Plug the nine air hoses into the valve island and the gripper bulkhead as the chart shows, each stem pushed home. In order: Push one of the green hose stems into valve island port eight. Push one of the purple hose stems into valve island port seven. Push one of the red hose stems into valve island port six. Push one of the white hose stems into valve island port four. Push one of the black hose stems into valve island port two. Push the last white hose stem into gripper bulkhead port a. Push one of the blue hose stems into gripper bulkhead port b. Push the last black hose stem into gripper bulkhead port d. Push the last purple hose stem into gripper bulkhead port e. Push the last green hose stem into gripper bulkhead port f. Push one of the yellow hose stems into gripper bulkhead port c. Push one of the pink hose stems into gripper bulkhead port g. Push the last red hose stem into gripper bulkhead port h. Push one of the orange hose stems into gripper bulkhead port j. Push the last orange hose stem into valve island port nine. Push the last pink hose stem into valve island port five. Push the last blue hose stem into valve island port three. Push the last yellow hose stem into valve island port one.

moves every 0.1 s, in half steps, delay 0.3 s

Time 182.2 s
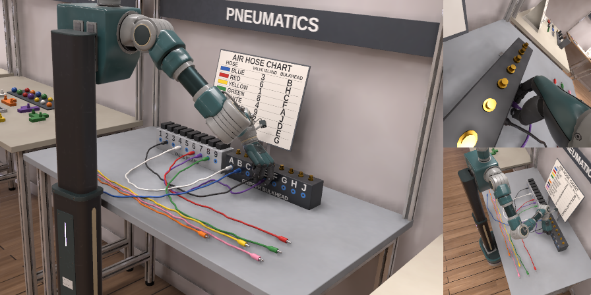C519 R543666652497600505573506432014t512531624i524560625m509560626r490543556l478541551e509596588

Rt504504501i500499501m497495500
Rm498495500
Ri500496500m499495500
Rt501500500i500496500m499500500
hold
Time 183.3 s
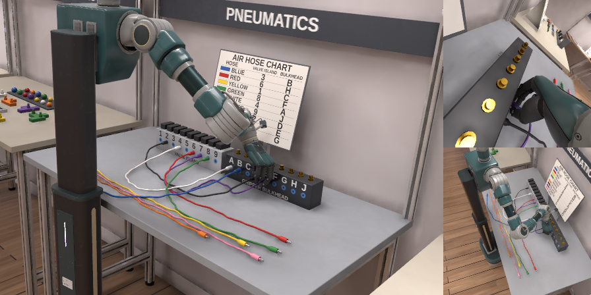C519 R543666652497600505573506432008t515534624i523558625m506556625r490540565l479539559e509596588

R500496504500502500500t506538480r500500497l500500498
R505496512500506500500i495482492m500480489r500500497l500500498
R509494521501508498500
R514492528501508498500t507539480i497481492r500501497l500501498
R519492531501508498500
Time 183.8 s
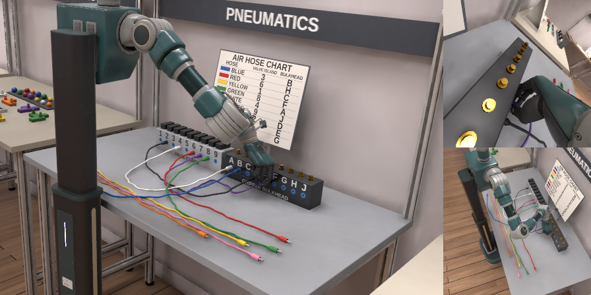C519 R543666652496600504572506431006t514535624i525557625m505555625r490540560l479540555e509597588

R518494529504506497500
Ri497480491m499478488r500501499l500501499
hold
hold
R507496508504490497500r499501499
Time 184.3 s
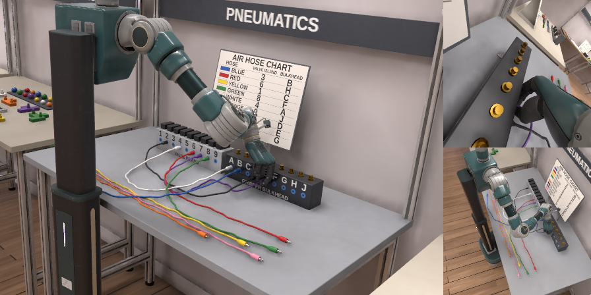C519 R544665654496600503567505426006t512536624i523558625m505557626r490541557l479541552e509600593

R502498497504484497500
R496498491504488497500
R493498492
R494498494
hold
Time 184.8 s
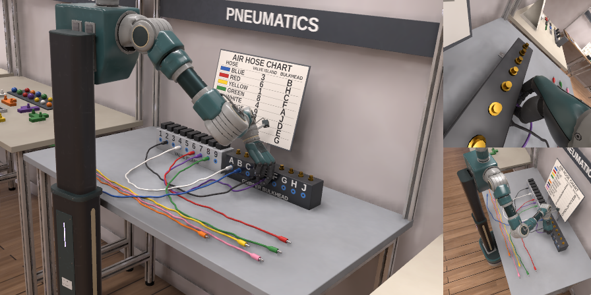C519 R544665654496600504571506430006t513536624i522558625m506556626r490542556l478542551e509598591

hold
R497500498t505535482i498482492m498482489r500501501
R498500499t502516493i500495497m499496495r500499504l501498502
R497498496t500493499i501510500m500513499r500498508l501497504
R496496495t500484500i501514500m500515499r500499506l500499504
